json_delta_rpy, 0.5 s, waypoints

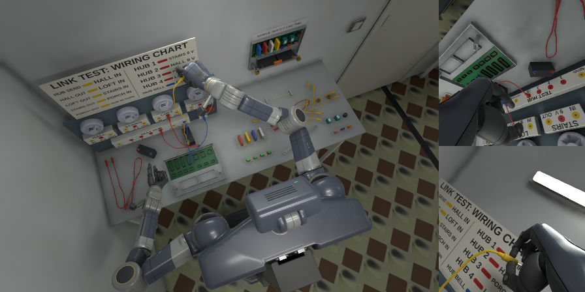R 641 136 610, 60 37 -71, 61 36 71, 0, tips 18 35 106, 19 55 109, 7 45 62, -10 43 56, -22 42 50. L 470 391 241, 100 -3 0, 1 26 97, 17, tips 15 -25 124, 15 -70 125, 6 -44 74, -9 -40 66, -22 -39 60. Base. Camera 11 177 1474, 35 -9 -93, -32 -95 -3

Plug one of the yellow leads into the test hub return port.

{"right": {"position": {"x": 53.3, "y": -188.8, "z": 1.3}, "rotation": {"roll": -0.5, "pitch": -0.5, "yaw": 0.0}, "grip": 0.01, "thumb": {"thumb_x": 1.6, "thumb_y": 11.2, "thumb_z": -5.2}, "index": {"index_x": 2.4, "index_y": -13.6, "index_z": -9.9}, "ring": {"ring_x": -0.4, "ring_y": -0.5, "ring_z": -0.2}, "little": {"little_x": 0.7, "little_y": -0.8, "little_z": 0.6}}, "left": {"position": {"x": 0.0, "y": -0.1, "z": 0.0}, "thumb": {"thumb_x": -0.1, "thumb_y": -0.1, "thumb_z": 0.0}, "index": {"index_x": 0.4, "index_y": 0.0, "index_z": 0.8}, "middle": {"middle_x": -0.1, "middle_y": 0.0, "middle_z": -0.6}, "ring": {"ring_x": 0.0, "ring_y": -0.1, "ring_z": 0.0}, "little": {"little_x": 0.1, "little_y": 0.1, "little_z": 0.0}}, "base": {"forward": 0.0, "left": -0.1, "turn_left": 0.0}}
